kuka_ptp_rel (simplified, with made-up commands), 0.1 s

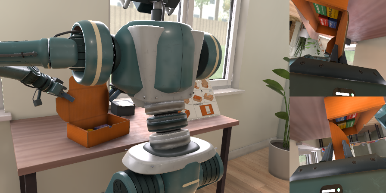R joints 74 35 -87 81 -47 62 -80, 473 -27 154, -25 78 -58, -95 -31 0, 30. L joints 85 75 -102 117 127 -33 121, 424 177 180, 25 -78 -58, 95 30 0, 2. Torso joints 356. Base. Camera -586 423 410, 83 -52 -20, -53 -85 4

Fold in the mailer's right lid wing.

R: PTP_REL {A1 0.17, A2 -0.73, A3 -0.10, A4 -0.43, A5 -0.23, A6 -0.18, A7 0.37}
R: GRIP(19.5)
L: PTP_REL {A1 -0.03, A2 0.02, A3 0.02, A4 -0.02, A5 0.06, A6 -0.01, A7 -0.08}
L: GRIP(0.0)
